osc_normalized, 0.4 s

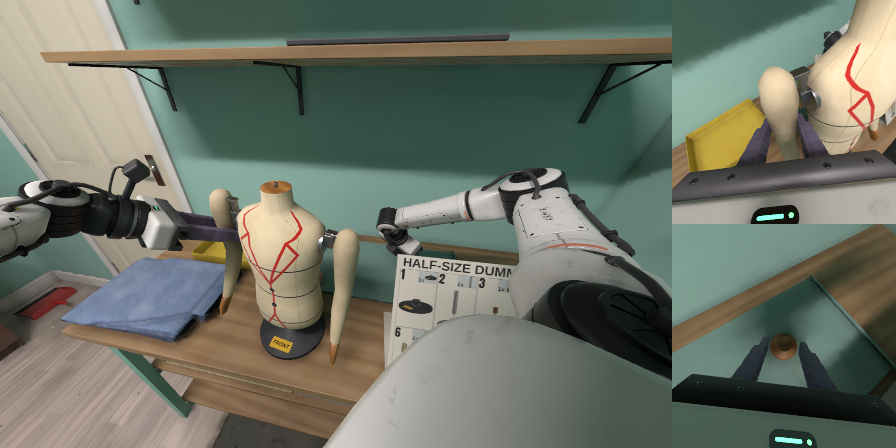R 348 -682 50, -11 -55 -83, -98 20 0, 56. L 590 -211 297, 2 -82 -57, -100 1 -5, 44. Base. Head -47 33. Camera 131 -65 591, 57 -61 -55, -73 -68 0

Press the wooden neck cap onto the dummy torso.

[-0.010, -0.038, -0.054, 0.000, 0.000, 0.000, 0.13, 0.002, -0.002, -0.101, 0.000, 0.000, 0.000, 0.46, 0.000, 0.000, 0.000, 0.000, 0.000]
